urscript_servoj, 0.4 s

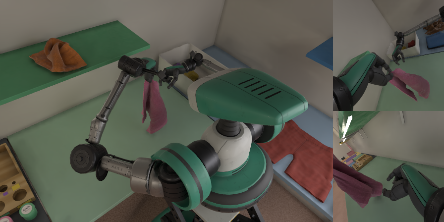R joints 56 57 -43 88 127 -62 3, 529 -165 188, -39 78 -49, 89 45 0, 16, tips 15 25 124, 15 68 125, 6 44 75, -10 40 66, -22 39 60. L joints 82 33 -40 115 81 -81 12, 455 -3 355, 12 -23 -97, -48 84 -26, 0, tips 17 -40 123, 17 -57 124, 6 -45 63, -10 -43 56, -22 -42 51. Torso joints 214. Base. Camera -160 515 1015, 48 -50 -72, -65 -76 9
servoj([0.9718, 0.9977, -0.7531, 1.5350, 2.2107, -1.0837, 0.0570]) # right
rq_move(213) # right
set_thumb([0.015, 0.025, 0.124]) # right
set_index([0.015, 0.068, 0.125]) # right
set_middle([0.006, 0.044, 0.075]) # right
set_ring([-0.010, 0.040, 0.066]) # right
set_little([-0.022, 0.039, 0.060]) # right
servoj([1.4271, 0.5809, -0.6989, 2.0014, 1.4065, -1.4179, 0.2093]) # left
rq_move(255) # left
set_thumb([0.017, -0.040, 0.123]) # left
set_index([0.017, -0.057, 0.124]) # left
set_middle([0.006, -0.045, 0.063]) # left
set_ring([-0.010, -0.043, 0.056]) # left
set_little([-0.022, -0.042, 0.051]) # left
set_torso([0.214])
set_base([0.000, 0.000, 0.0000])

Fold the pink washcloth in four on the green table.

rq_move(214) # right
set_index([0.015, 0.069, 0.125]) # right
set_ring([-0.011, 0.040, 0.066]) # right
set_little([-0.021, 0.039, 0.060]) # right
servoj([1.4231, 0.5850, -0.6954, 2.0052, 1.4065, -1.4149, 0.2100]) # left
set_thumb([0.017, -0.053, 0.118]) # left
set_index([0.019, -0.043, 0.119]) # left
set_ring([-0.010, -0.044, 0.056]) # left
set_little([-0.021, -0.042, 0.051]) # left
